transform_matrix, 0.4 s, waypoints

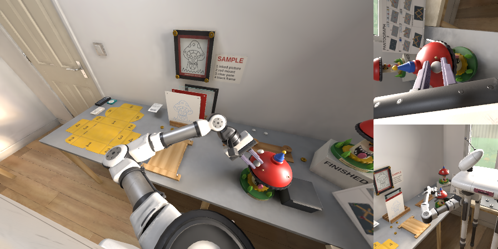R 571 -149 984, -17 -80 -57, -44 58 -68, 23. Base. Head 18 43. Camera 249 26 1417, 70 23 -68, 31 -95 0
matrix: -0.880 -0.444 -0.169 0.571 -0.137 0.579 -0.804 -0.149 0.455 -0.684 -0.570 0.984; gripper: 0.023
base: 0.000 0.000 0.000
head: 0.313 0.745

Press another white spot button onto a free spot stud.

matrix: -0.880 -0.444 -0.170 0.557 -0.138 0.579 -0.804 -0.166 0.455 -0.683 -0.571 0.979; gripper: 0.000
